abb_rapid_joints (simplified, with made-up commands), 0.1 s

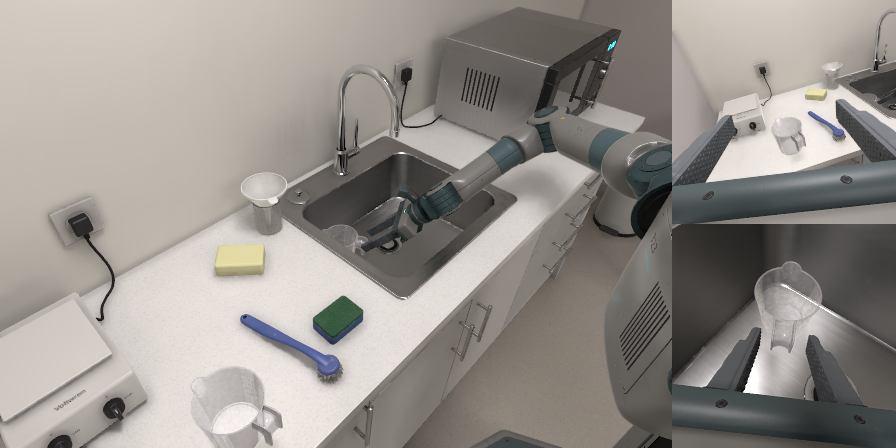R joints 48 67 -79 116 -161 48 72, 624 -388 831, 70 3 -71, 4 -100 0, 57. L joints -5 54 66 135 -70 78 -7, 401 419 1281, 79 -58 -22, -60 -80 -6, 128. Torso joints 742. Camera 407 529 1703, 25 -71 -66, -94 -33 0
T_ROB_R: MoveAbsJ [48.2,67.4,-79.0,115.5,-161.4,48.4,71.9], v10, fine, tool0;
T_ROB_R: g_MoveTo 57.5;
T_ROB_L: MoveAbsJ [-5.4,53.9,66.3,135.4,-69.9,77.9,-7.0], v10, fine, tool0;
T_ROB_L: g_MoveTo 128.0;
Set_torso [742.4];

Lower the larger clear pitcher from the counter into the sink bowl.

T_ROB_R: MoveAbsJ [52.3,71.6,-78.9,121.8,-156.1,50.9,69.3], v300, fine, tool0;
